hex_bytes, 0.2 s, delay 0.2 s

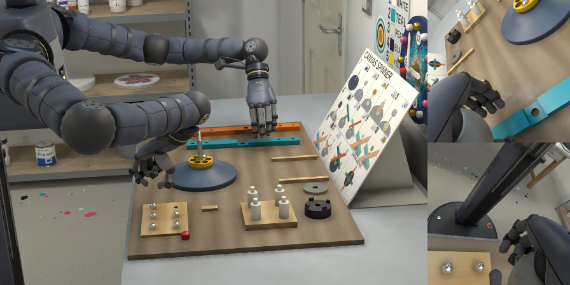R -163 654 1455, 0 100 0, -90 0 44, 13, tips 18 27 107, 17 67 108, 6 44 74, -10 40 66, -22 39 59. L 90 662 1836, 4 100 0, -2 0 100, 40, tips 15 -19 124, 21 -74 126, 4 -74 125, -12 -75 122, -27 -77 109. Base. Camera 1569, -2 35 94, 100 4 0

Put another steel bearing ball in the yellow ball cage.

8037F981C7FA7F9809DBE80080080080080080080080080080080080080080080080080080080080080094F800800800800800800800800800800800800800800800800800800
